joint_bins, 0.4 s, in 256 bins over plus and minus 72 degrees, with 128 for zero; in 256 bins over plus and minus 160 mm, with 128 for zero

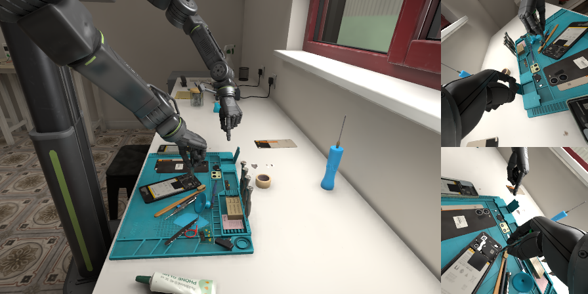R joints -14 64 -50 105 -22 -21 79, 274 -290 836, -2 4 -100, 95 31 0, 1, tips 11 32 104, 20 47 106, 5 44 104, -8 34 52, -18 34 47. L joints 58 -2 -120 53 113 -18 -45, 421 -120 842, -6 0 -100, -13 99 1, 0, tips 28 -65 79, 24 -89 104, 5 -33 54, -8 -32 49, -18 -31 46. Torso joints 924. Base. Camera 189 -866 1180, 25 86 -45, 96 -26 2

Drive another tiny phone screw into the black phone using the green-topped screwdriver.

203 132 48 115 137 165 99 0 128 128 128 128 128 128 128 128 128 128 128 128 128 128 128 128 128 128 128 128 128 128 0 128 128 128 128 128 128 128 128 128 128 128 128 128 128 128 128 128 128 128
